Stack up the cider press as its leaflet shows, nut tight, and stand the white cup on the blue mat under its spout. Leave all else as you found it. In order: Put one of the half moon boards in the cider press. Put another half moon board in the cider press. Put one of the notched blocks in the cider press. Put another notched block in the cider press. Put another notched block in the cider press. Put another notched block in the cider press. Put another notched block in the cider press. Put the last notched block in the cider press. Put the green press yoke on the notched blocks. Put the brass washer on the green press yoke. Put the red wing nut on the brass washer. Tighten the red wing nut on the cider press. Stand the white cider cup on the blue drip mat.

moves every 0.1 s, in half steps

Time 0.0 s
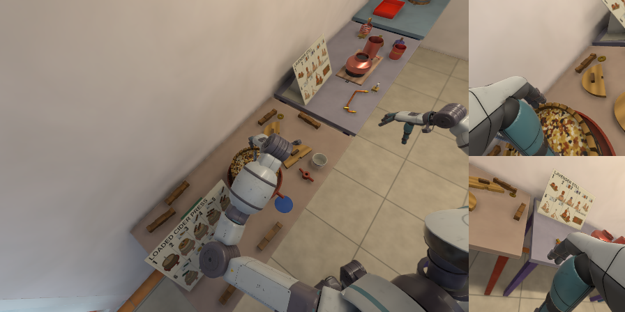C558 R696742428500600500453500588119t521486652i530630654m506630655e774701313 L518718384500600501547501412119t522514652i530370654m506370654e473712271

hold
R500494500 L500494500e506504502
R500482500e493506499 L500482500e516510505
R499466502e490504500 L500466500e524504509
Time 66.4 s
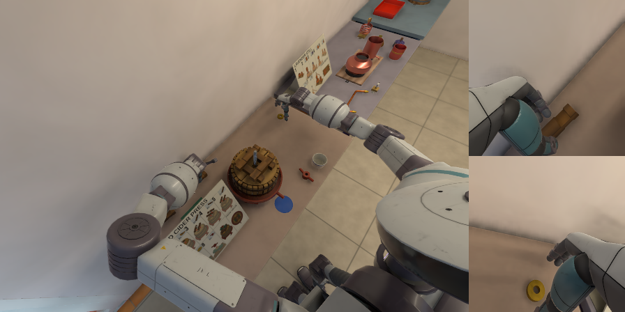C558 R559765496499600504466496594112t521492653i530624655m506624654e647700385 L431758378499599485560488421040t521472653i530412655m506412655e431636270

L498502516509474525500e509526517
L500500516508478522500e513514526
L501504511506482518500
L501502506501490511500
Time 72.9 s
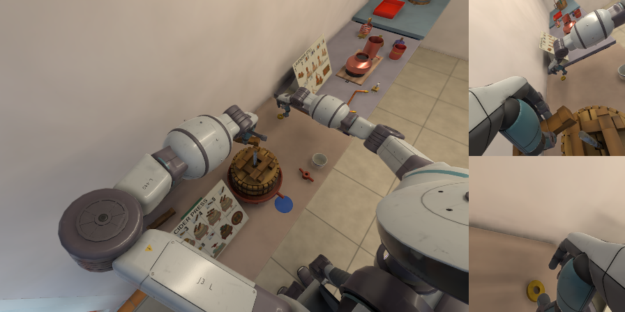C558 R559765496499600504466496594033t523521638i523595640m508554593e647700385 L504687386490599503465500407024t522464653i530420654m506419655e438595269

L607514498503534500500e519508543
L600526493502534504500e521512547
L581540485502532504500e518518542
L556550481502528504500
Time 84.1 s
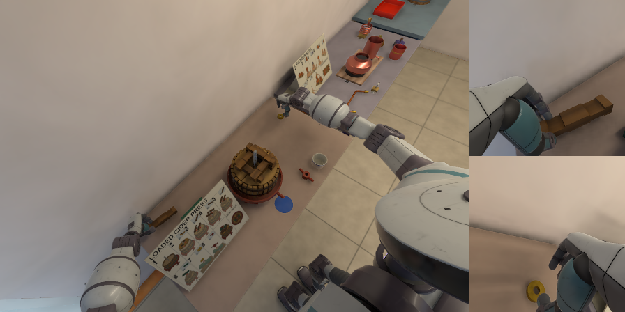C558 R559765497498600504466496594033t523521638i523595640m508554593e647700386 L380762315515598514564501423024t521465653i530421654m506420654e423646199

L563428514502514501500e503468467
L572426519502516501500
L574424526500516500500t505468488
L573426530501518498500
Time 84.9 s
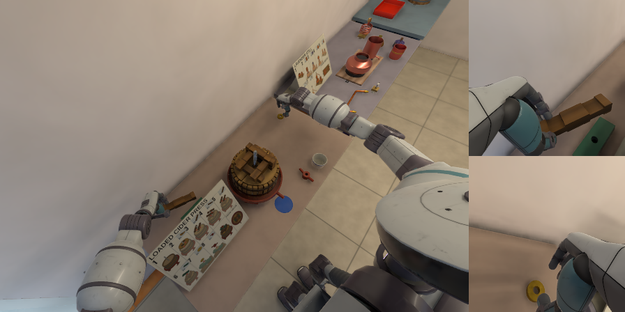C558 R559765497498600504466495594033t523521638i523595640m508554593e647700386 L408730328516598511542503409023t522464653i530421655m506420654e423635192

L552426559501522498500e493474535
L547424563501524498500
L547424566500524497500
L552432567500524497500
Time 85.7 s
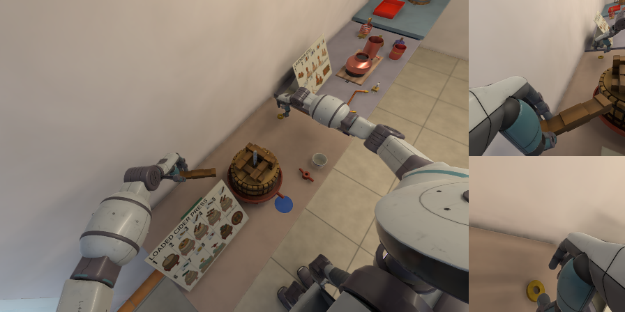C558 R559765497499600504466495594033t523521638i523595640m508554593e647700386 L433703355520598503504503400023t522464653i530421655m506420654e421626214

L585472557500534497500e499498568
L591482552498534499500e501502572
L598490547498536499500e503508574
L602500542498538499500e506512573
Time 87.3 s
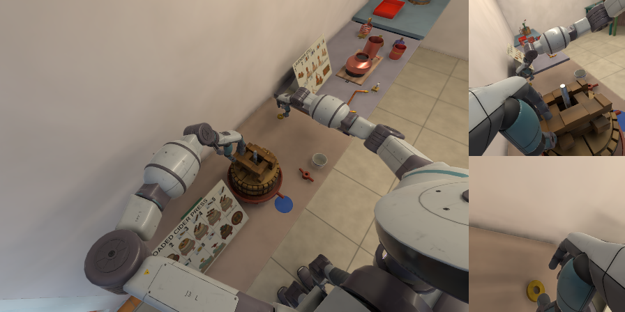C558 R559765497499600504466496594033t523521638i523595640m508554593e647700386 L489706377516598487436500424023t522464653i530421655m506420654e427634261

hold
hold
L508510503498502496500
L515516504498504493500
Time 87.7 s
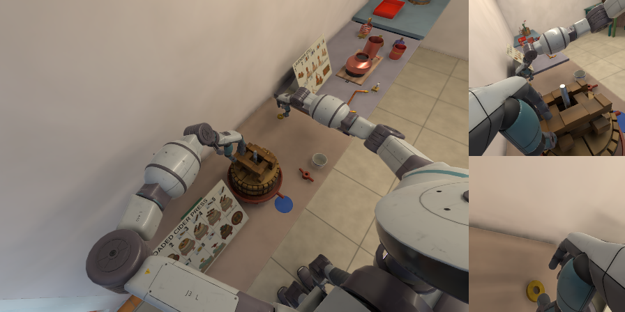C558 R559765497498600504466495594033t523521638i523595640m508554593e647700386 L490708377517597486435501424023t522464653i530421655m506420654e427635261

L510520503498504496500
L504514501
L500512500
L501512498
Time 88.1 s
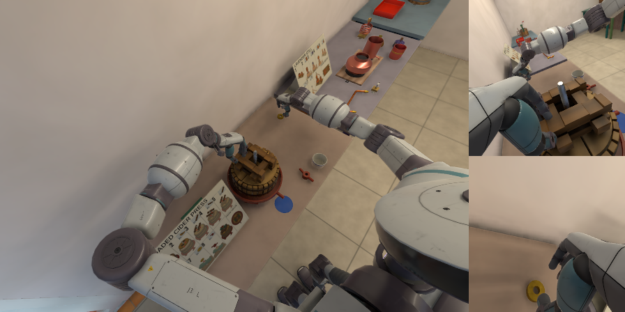C558 R559765497499600504466496594033t523521638i523595640m508554593e647700386 L490711377518597485434501425023t522465653i530421654m506420654e428638262

L500512500
L500514500
hold
hold
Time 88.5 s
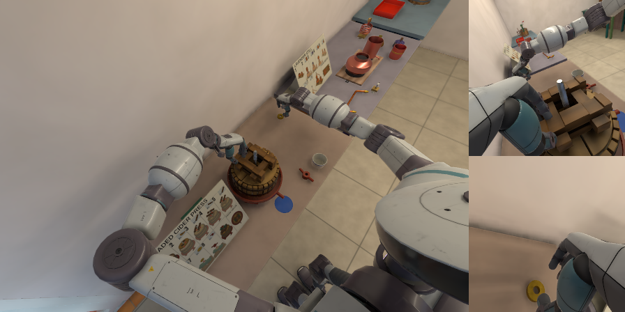C558 R559765496499600504466495594033t523521638i523595640m508554593e647700386 L491712377518597485434501425023t522465653i530421654m506421654e428639262

Lt503476493i499517495m501508498
Lt501492498i500506498m500503499
Lt500501500i500499500m500499500
hold
Li500499500m500499500
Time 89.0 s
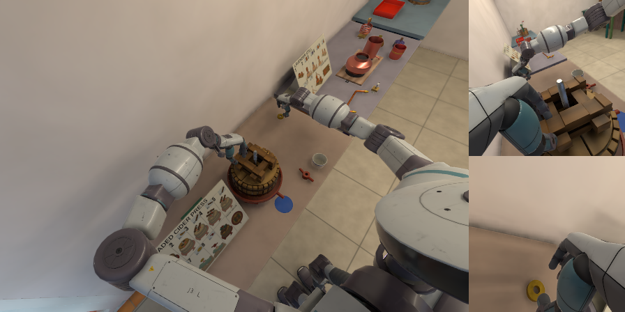C558 R559765497499600504466496594033t523521638i523595640m508554593e647700386 L491712377518597485434501425027t523467653i530419655m506419654e428640263

Lt499500500i500499500m500499500
Lt500503500i500497500m500497500
Lt499506500i500493500m500493500
Lt499507500i500494500m500494500
Lt499507501
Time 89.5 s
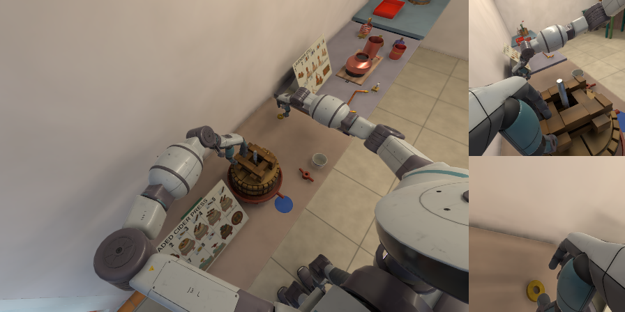C558 R559765497499600504466496594033t523521638i523595640m508554593e647700386 L491712377518597485434501425036t522470652i530413655m506413654e428640263

hold
Lt499505501
L497500500
L495484503502502501500e500488500
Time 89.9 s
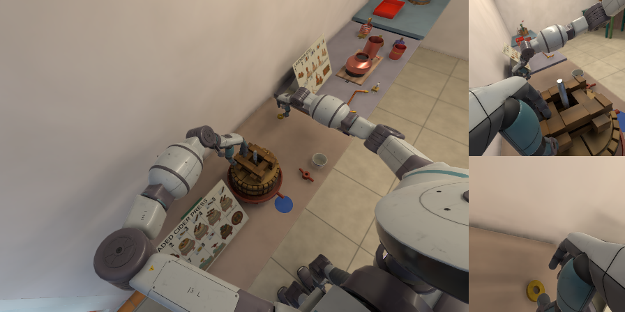C558 R559765497499600504466496594033t523521638i523595640m508554593e647700386 L490712378518597485434501425042t521475653i530412655m506412654e428639263

L491462505502506501500t499500500e502478501
L484436508503512502500t500497500e502470504
L476424504505520504500e502472507
L464426494507528508500e500474500
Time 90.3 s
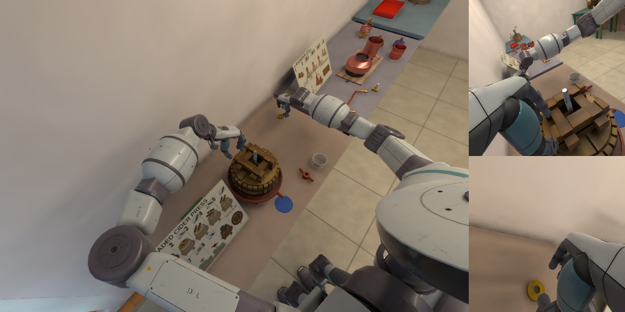C558 R559765496499600504466496594033t523521638i523595640m508554593e647700386 L487701379515598486428501431041t521473653i530412655m506412654e428634263

L450434483510532510500t500499500e496476489
L435454466511534512500t500499500e490484471
L423472452513532513500e485492458
L416490441515530517500e482496442
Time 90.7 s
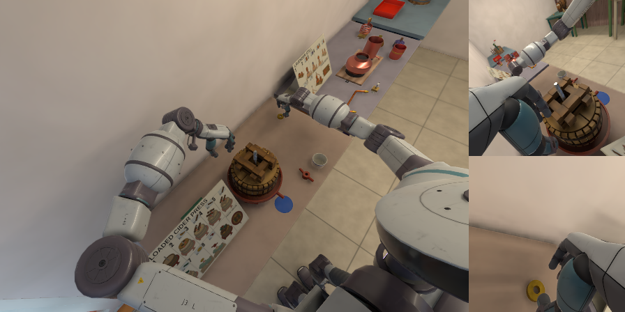C558 R559765497498600504466495594033t523521638i523595640m508554593e647700386 L471690371502600494412499452040t521472653i530412655m506412654e426631257

L413502436516530518500e481500431
L414520434518528519500e481508424
L417528437519524521500e482512419
L423532439516526518500e487514423
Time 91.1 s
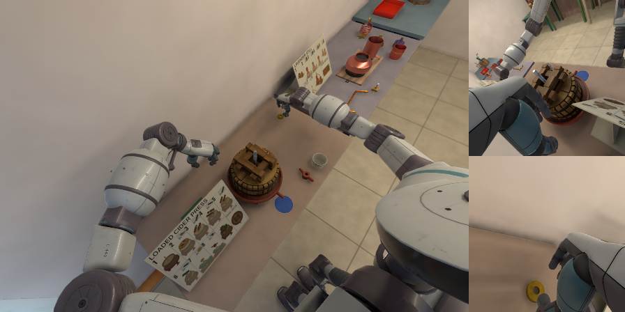C558 R559765497498600504466495594033t523521638i523595640m508554593e647700386 L453694358488599510405491470039t521472653i530412655m506412654e422632241

L429530441514532514500e491516437
L439514452508536506500e495512461
L450508457503536500500e498510483
L459502468498536496500
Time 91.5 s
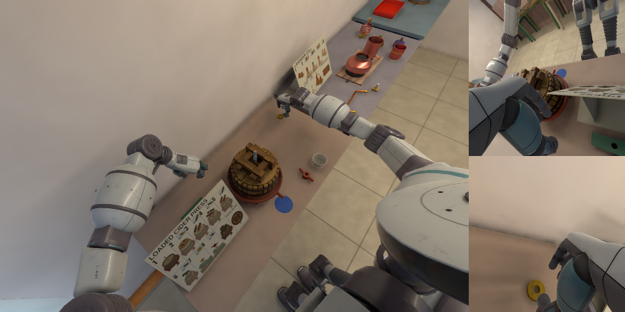C558 R559765496499600504466496594033t523521638i523595640m508554593e647700385 L441697348489598519401490495039t521472653i530412655m506412654e421635231

L461498475494538495500
L467506477491538495500
L469514478491538495500
L472524480491536495500
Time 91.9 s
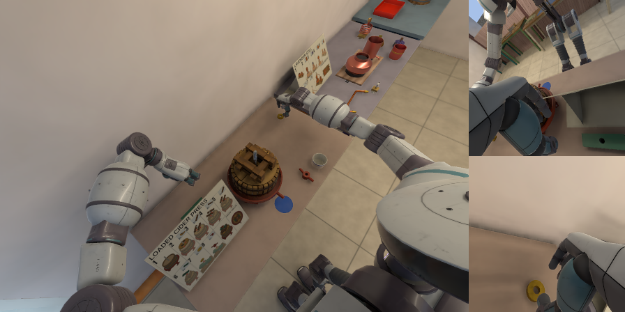C558 R559765497499600504466496594033t523521638i523595640m508554593e647700385 L434698344497598517402493520039t521472653i530412655m506412654e421637235

L475536483491536495500e505510539
L477558484491536495500e506516541
L480578487492536497500e509528537
L486596489496532499500e510538536
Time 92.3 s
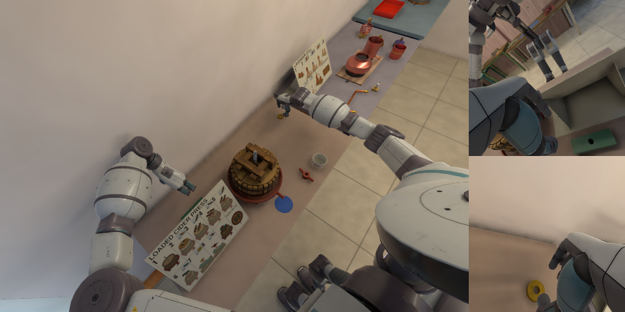C558 R559765497499600504466495594033t523521638i523595640m508554593e647700386 L429712340505599512412499548039t521472653i530412655m506412654e422642242

L492608491498528499500t500502500i500498500m500498500e511544532
L497614490498522499500t500505500i500495500m500495500e510548526
L499612492498518499500t500509500i500492500m500491500e511548524
L501610493500514500500t500511500i500490500m500490500e512548520
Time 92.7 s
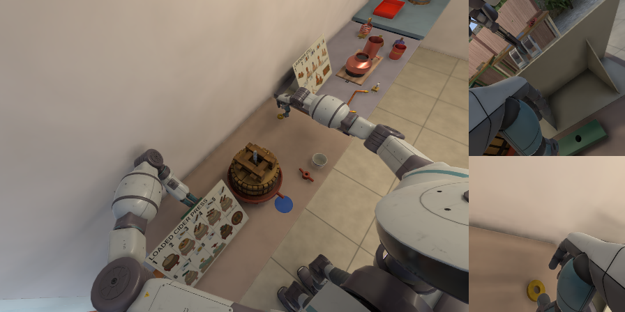C558 R559765497499600504466496594033t523521638i523595640m508554593e647700385 L428736337509599510421501561052t521478653i530406655m506405654e425652248

L502606494502510501500t500508500e512546517
L505598494502506501500m500496500e512544514
L502584494502504501500e511538512
L502562497e510528510
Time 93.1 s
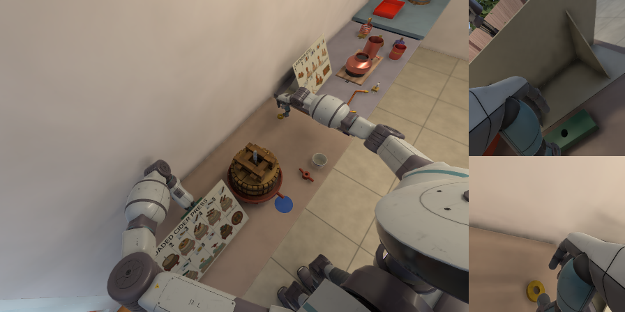C558 R559765497498600504466495594033t523521638i523595640m508554593e647700386 L429755337509599511424500565064t521484653i530400655m506400654e427661251

L502546497
L498524499
L500508500
hold
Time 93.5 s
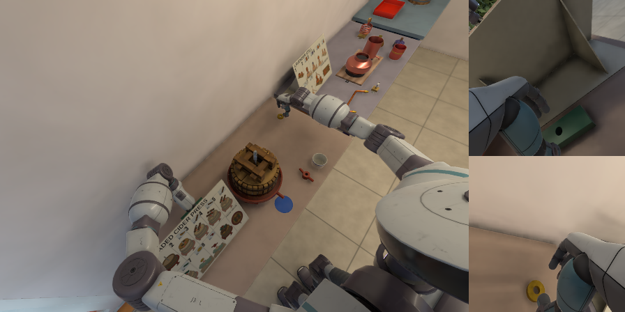C558 R559765497499600504466495594033t523521638i523595640m508554593e647700386 L429760336509599511424500565064t521484653i530400655m506400654e429664252

hold
L500520500
L500538500
L501550498
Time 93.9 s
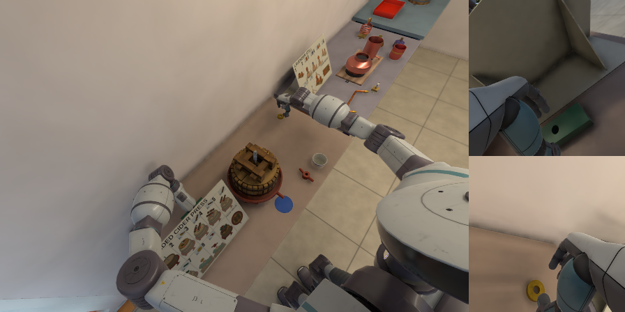C558 R559765496499600504466496594033t523521638i523595640m508554593e647700385 L429764336509599511424500565064t521484653i530400655m506400654e429666253

L500546500
L500536500e507514513
L500524500
L500512500
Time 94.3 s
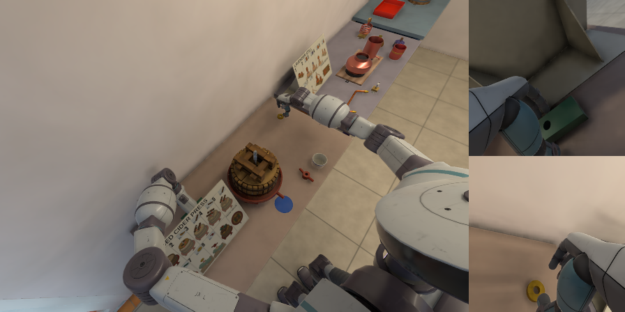C558 R559765497499600504466495594033t523521638i523595640m508554593e647700386 L429772336509599511424500564064t521484653i530400655m506400654e431670256

hold
hold
Lt500497500i500502500m500502500
Lt500493500i500505500m500505500
Lt500490500i500509500m500508500
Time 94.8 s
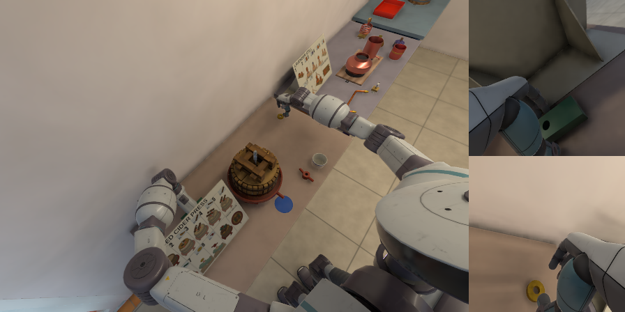C558 R559765497499600504466495594033t523521638i523595640m508554593e647700386 L429772336509599511424500565059t521482653i530402655m506402654e431670256

Lt500489500i500510500m500510500
Lt500489500i500511500m500511500
Lt500490500i500511500m500511500
Lt501496498i500503499m500500499
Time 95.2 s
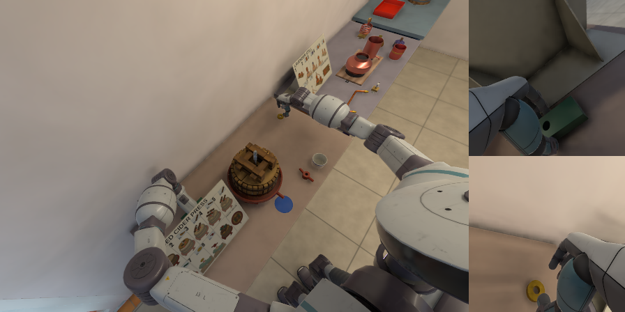C558 R559765497499600504466495594033t523521638i523595640m508554593e647700386 L429772336509599511424500565042t521474654i530412655m505412655e431670256

Lt502482495i499510497m500503498
Lt503469491i499517495m501507497
Lt503467490i499520494m501510497
Lt503467490i500523494m501512497
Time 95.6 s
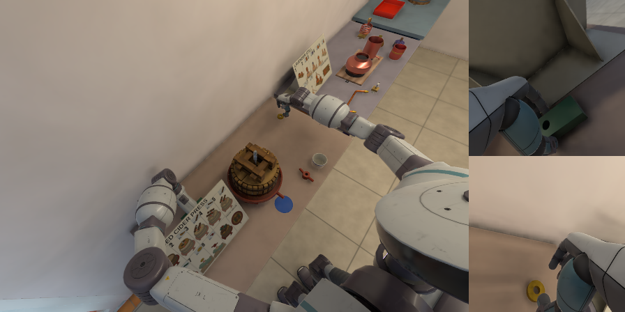C558 R559765497499600504466496594033t523521638i523595640m508554593e647700386 L429772336509599511424500565040t521471653i530411654m506411654e431670256

hold
hold
hold
hold
L499478502
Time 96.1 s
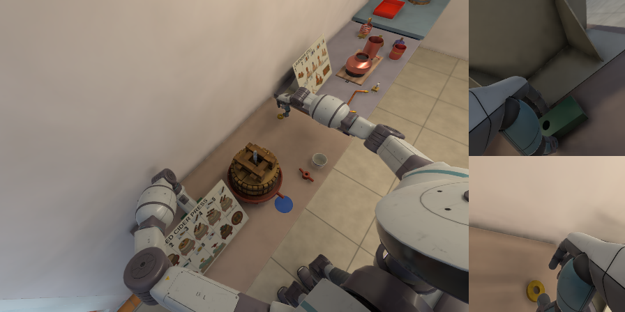C558 R559765497499600504466496594033t523521638i523595640m508554593e647700386 L429772336509599511424500565040t521472653i530412655m506411654e431670256

L498454503
L493428505
L495416503e484456488
L495400503e481446485
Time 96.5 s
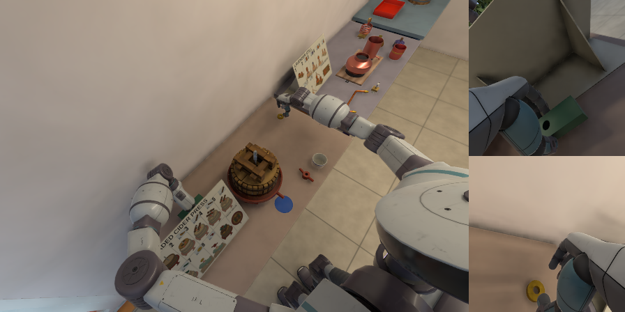C558 R559765497499600504466496594033t523521638i523595640m508554593e647700386 L428759337509599511424499565040t521472653i530412655m506411654e429664253

L499394504e482446484
L500390503e485450483
L502388504e487450487
L503390502e489450488
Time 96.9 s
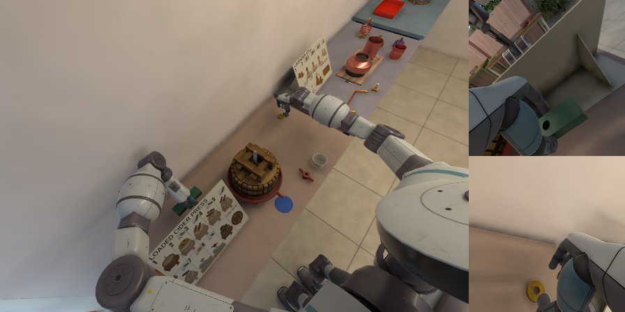C558 R559765497498600504466495594033t523521638i523595640m508554593e647700386 L428736338508599511424499565040t521472653i530412655m506411654e425652249

L506392502e490454490
L506388505e492454491
L509390505e495454493
L516392505e497454495
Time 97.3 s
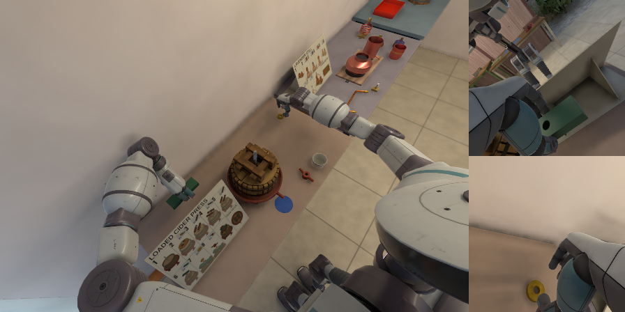C558 R559765497499600504466496594033t523521638i523595640m508554593e647700386 L430713338508599511424499565040t521472653i530412655m506411654e423642246

L522392507e498454499
L533398510500500500500e499458502
L543402516e502460507
L561422526503500500500e503468515
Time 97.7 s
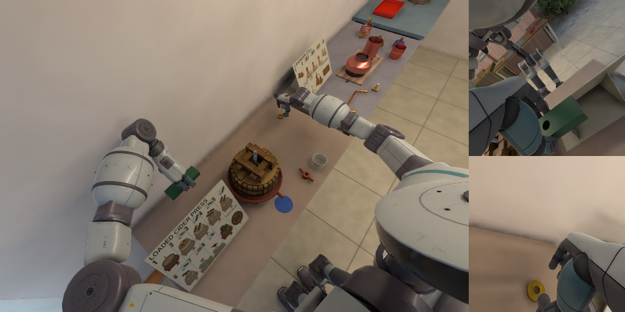C558 R559765496499600504466496594033t523521638i523595640m508554593e647700386 L436691340508599511424499564040t521472653i530412655m506411654e423633246

L575442534e507476523
L589474540501500498500e510490533
L595486547504500498500e510496541
L597500551505500497500e512504546
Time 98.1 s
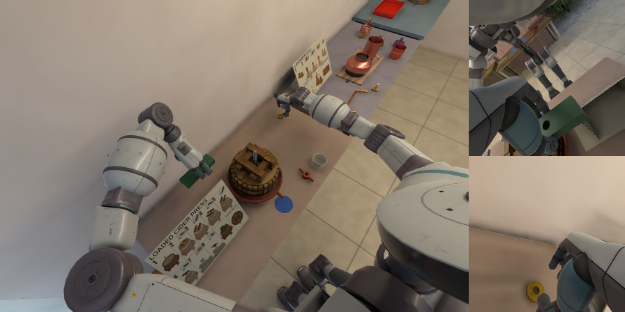C558 R559765497499600504466495594033t523521638i523595640m508554593e647700386 L454683349508599514424497564040t521472653i530412655m506411654e425629253

L595500550505500494500e514508547
L594496552506502492500e517504552
L597502551505502494500e521508557
L597504554e524508563
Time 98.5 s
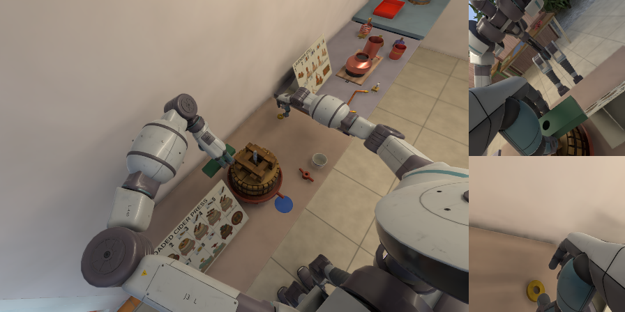C558 R559765497499600504466496594033t523521638i523595640m508554593e647700386 L472682358511598517424498565040t521472653i530412655m506411654e429631264

L597504554500500497500e529504566
L597510551497500498500e534502570
L595512550496500502500e540500575
L586512543495498503500e539502569
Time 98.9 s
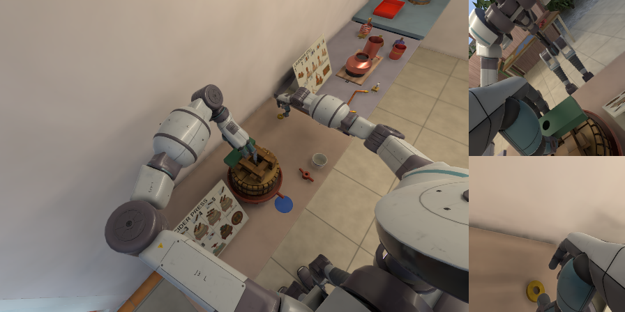C558 R559765497499600504466495594033t523521638i523595640m508554593e647700386 L495684370511598515424499565040t521472653i530412655m506411654e436631280

L575514534495498503500e537502560
L557514522496498502500e528504542
L540514514499500502500e519504528
L519510505
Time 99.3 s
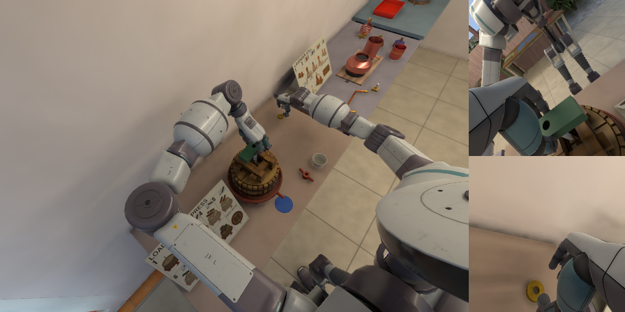C558 R559765497498600504466496594033t523521638i523595640m508554593e647700386 L509688376509599511423500564040t521472653i530412655m506411654e443631290

L506502499500500500500
hold
hold
R502508501 L502508501498500499500
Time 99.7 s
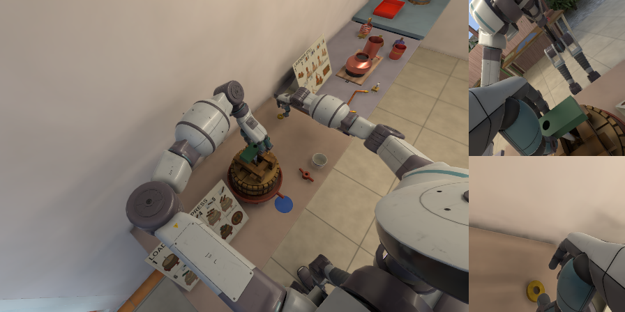C558 R559765497499600504466495594033t523521638i523595640m508554593e647700386 L509688376509599511423500564040t521472653i530412655m506411654e443632290

R502516501 L502514501498500496500
R500532500 L502518501498500496500
R500540500 L499514502498500499500
R500548500 L500514500
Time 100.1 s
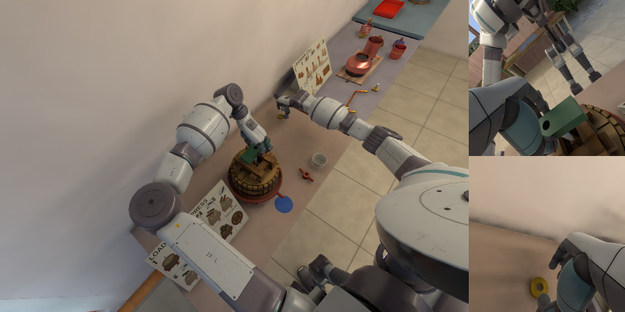C558 R559770497499600504466496594033t523521638i523595640m508554593e645702385 L510691376511599510423502564040t521472653i530412655m506411654e443635291

R500548500 L500516500
R500542500 L500538500e502514501
R500532500t501501497i501498497 L500556500t504467491m500512496e502524501
R500524500t501504495i501495495 L500562500e502530501
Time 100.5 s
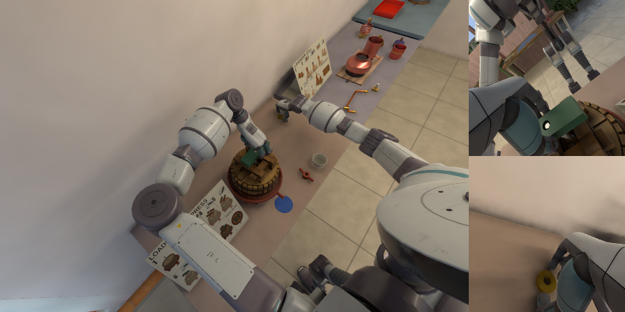C558 R559778497498600504466496594033t523521638i524595640m508554593e642704384 L509697376510599509423502564040t521472653i530412655m506411654e443638291

R500524500t501504497 L499552502e502528501
Rt501504499i501496498 L499528504e500512500
R499514502i501496500 L500510503
Ri501495500
